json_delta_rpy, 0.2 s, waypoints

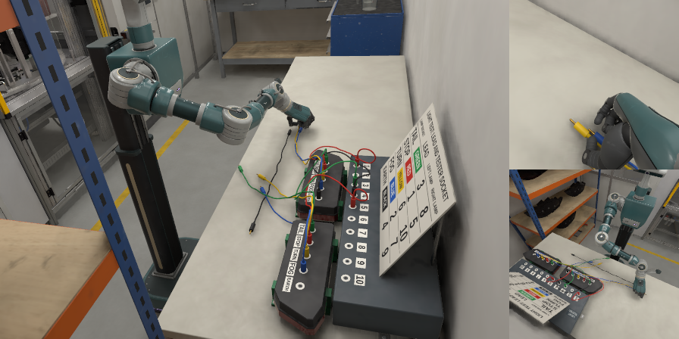R 499 294 13, -7 29 -96, 98 22 -1, 11, tips 17 28 106, 18 65 107, 6 44 74, -10 40 66, -21 39 60. Base. Camera 780 -1138 788, -28 79 -55, 96 27 -10

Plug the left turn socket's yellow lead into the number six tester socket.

{"arm": {"position": {"x": -5.4, "y": 16.2, "z": -16.4}, "rotation": {"roll": 0.5, "pitch": 0.0, "yaw": 1.0}, "thumb": {"thumb_x": 0.8, "thumb_y": -0.5, "thumb_z": 0.0}, "index": {"index_x": -0.2, "index_y": -0.2, "index_z": -0.1}, "middle": {"middle_x": 0.0, "middle_y": -0.2, "middle_z": 0.6}, "ring": {"ring_x": 0.0, "ring_y": 0.1, "ring_z": 0.0}, "little": {"little_x": 0.2, "little_y": -0.1, "little_z": 0.0}}, "base": {"forward": 0.0, "left": 0.2, "turn_left": 0.0}}
